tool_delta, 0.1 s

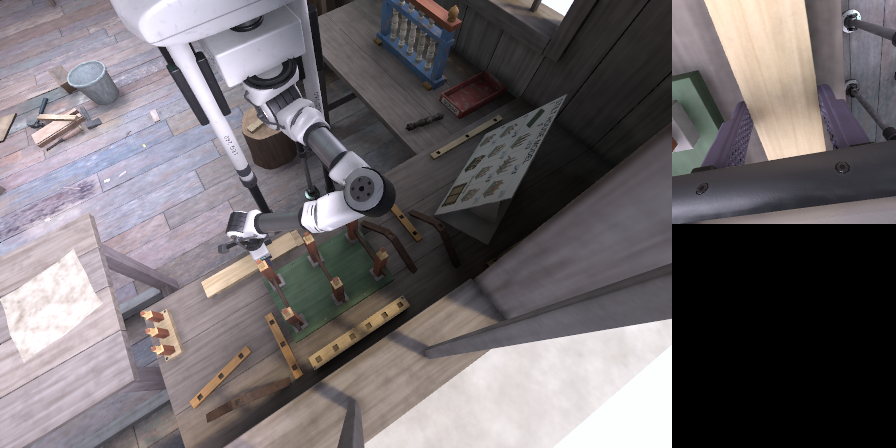R -291 931 342, 0 100 1, -53 0 85, 58. Base. Camera 956, -6 90 43, 100 6 0

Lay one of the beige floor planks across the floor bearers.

R500500488500500500490
